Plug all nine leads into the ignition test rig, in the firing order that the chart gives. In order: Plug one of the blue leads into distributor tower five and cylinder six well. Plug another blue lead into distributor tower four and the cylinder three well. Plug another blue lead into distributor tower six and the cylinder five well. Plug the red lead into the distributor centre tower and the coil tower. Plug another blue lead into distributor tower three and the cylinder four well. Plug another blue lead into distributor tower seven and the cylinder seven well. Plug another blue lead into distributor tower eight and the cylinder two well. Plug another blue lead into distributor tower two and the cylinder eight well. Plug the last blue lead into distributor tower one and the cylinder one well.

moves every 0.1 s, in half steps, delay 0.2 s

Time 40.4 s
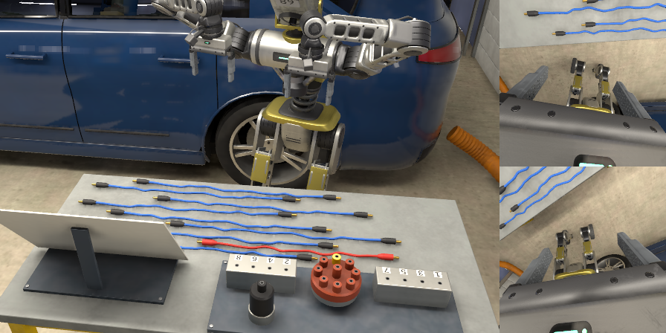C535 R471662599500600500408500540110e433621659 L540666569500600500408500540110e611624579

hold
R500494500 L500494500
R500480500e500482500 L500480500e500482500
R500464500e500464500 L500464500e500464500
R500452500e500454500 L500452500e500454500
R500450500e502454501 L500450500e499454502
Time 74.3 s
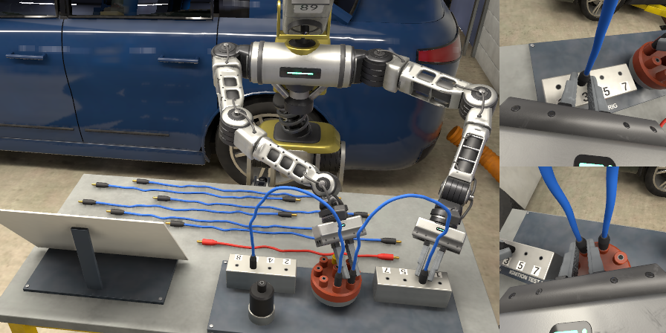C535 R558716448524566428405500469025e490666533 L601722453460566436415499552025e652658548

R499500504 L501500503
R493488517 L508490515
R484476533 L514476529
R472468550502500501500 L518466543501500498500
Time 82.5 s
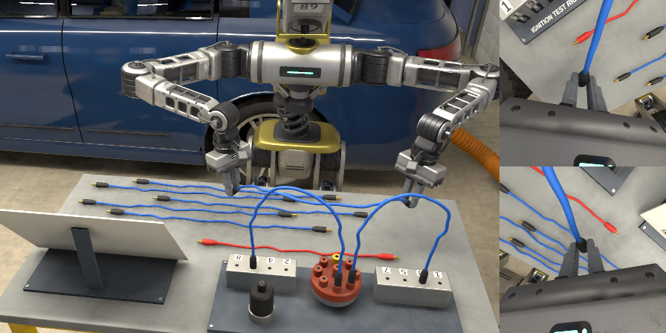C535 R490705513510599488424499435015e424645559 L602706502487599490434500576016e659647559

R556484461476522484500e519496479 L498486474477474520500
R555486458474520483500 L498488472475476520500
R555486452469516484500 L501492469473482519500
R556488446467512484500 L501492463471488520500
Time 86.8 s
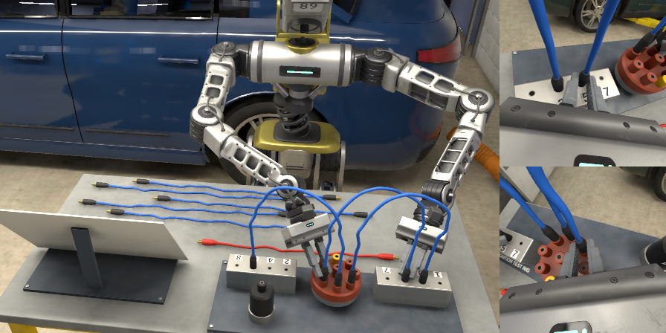C535 R542717450534564431410501457015e471666534 L591722454457558430415501553015e650661547

R501516498 L500514500
R501508498 L500506500
R499500497 L498498499e501484498
R499498497 L498496499
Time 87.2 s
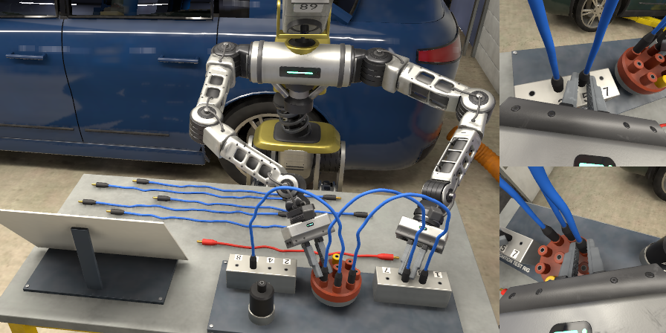C535 R542717450533565432410501457015e471665534 L591722454458559431415501553015e650661547

hold
hold
hold
hold
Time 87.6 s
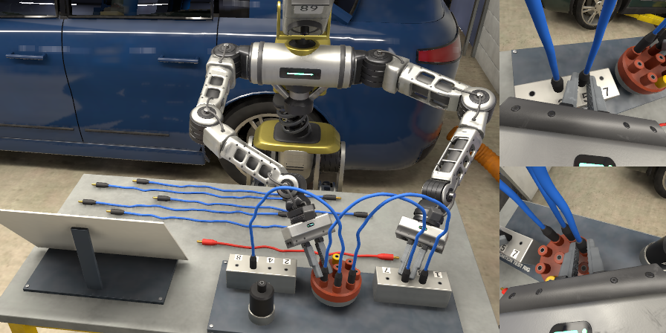C535 R542717450533567433410501457015e471665533 L591722454458560432415500553015e650659546

R500500500498500499510 L500498500500500500510
R500502500498500499508 L500500500500500500508
R500502500500500500500
R499500502 L503502503
R493486517 L510490516
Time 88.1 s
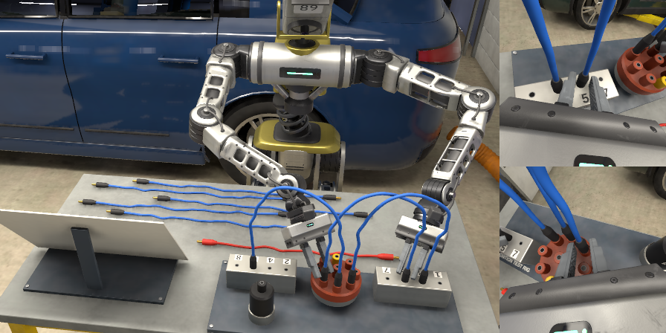C535 R542717450533566433410501457023e471665533 L591721454458560432415501553023e650659546

R484474533 L517476533
R473466552502498501500e443472509 L520468550501502498500
R467464567504494501500 L522466559503506497500
R461468572511488505500 L519470560511514493500
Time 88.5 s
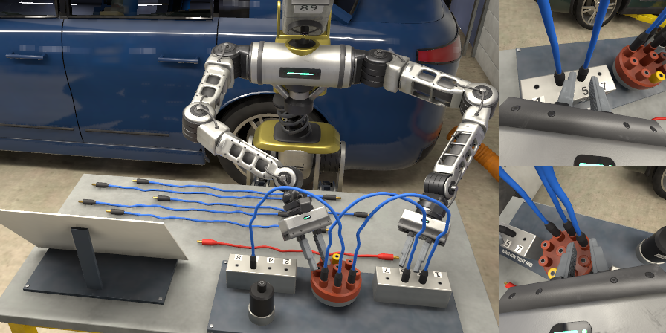C535 R539712457533566433410501456023e463662535 L594717460458560432415501553023e655657552

R459478571518482510505 L514476557519520487505
R462486562523478513500 L507484550522524484500
R464490554524476516500 L503488545522526484500
R468492551522476517500 L502490540520526481500
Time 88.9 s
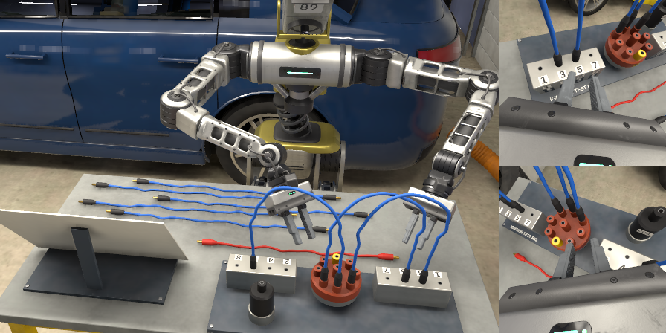C535 R532707470536573442415501448028e452656538 L597712471456569443421501562028e659652559

R466496550522478517500 L501492536521526479500
R464498548522478517500e484474510 L500494534519526479500e495494488
R463500545521478519500 L498498533520524477500e489488482
R463502545521478519500 L499500531518524476500e486482477
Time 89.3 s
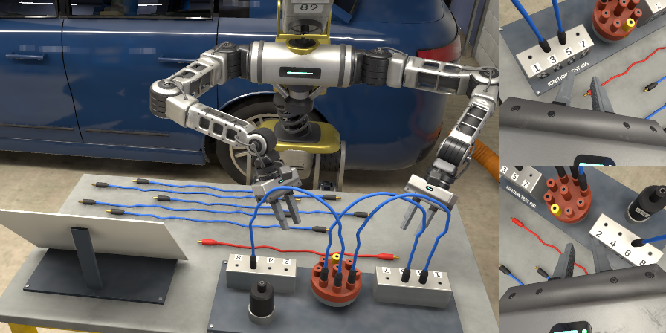C535 R523705482533587463426500433028e445648541 L597709480458584465437501577028e659650559

R459504544521478519500 L497498529516524476500
R458504539519478520500 L497502529516524476500
R458506539516478522500 L496502526514524475500
R457508537516478524500 L497504522512524474500
